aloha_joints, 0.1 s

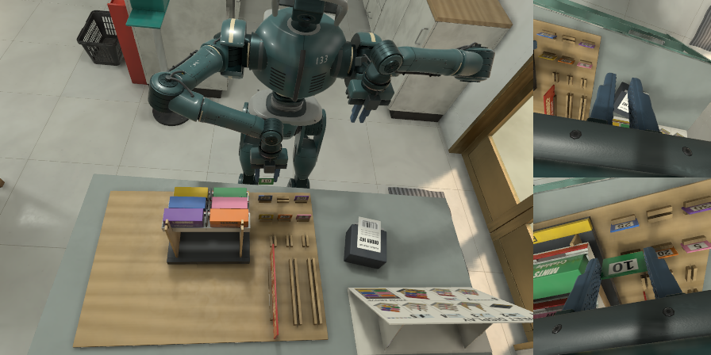R joints 102 29 -108 118 -91 74 -96, 381 -73 156, 9 1 -100, -8 100 1, 49. L joints 132 49 -93 122 -51 99 -100, 300 168 385, -1 -1 -100, -8 100 -1, 16. Torso joints 491. Base. Camera 984 -133 1086, -54 5 -84, -3 100 9
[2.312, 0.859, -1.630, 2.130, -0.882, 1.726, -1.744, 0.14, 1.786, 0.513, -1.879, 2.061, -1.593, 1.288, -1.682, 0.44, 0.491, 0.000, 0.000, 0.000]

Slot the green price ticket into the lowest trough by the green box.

[2.310, 0.859, -1.632, 2.133, -0.884, 1.723, -1.742, 0.14, 1.854, 0.672, -1.891, 2.118, -1.542, 1.314, -1.797, 0.35, 0.493, 0.000, 0.000, 0.000]
